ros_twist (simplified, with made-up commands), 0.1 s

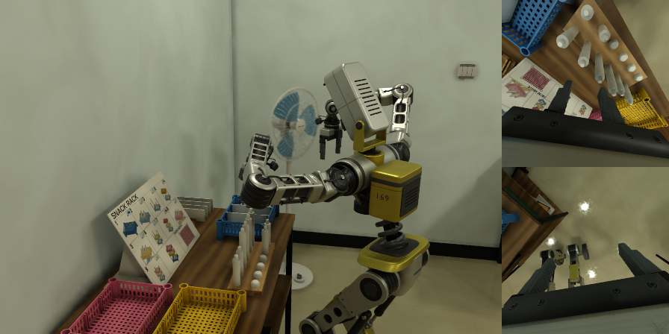R 377 -278 244, 0 0 -100, 0 -100 0, 110. L 312 337 227, 14 21 -97, -91 42 -4, 46. Base. Camera -749 1470 867, 64 -70 -32, -74 -67 -1

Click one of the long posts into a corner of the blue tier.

right_twist: {linear: {x: 0.000, y: 0.000, z: 0.000}, angular: {x: 0.00, y: 0.00, z: 0.00}}
right_gripper: {position: 0.110}
left_twist: {linear: {x: -0.126, y: 0.185, z: -0.056}, angular: {x: -0.21, y: 0.15, z: 0.51}}
left_gripper: {position: 0.046}
cmd_vel: {linear: {x: 0.000, y: 0.000}, angular: {z: 0.00}}
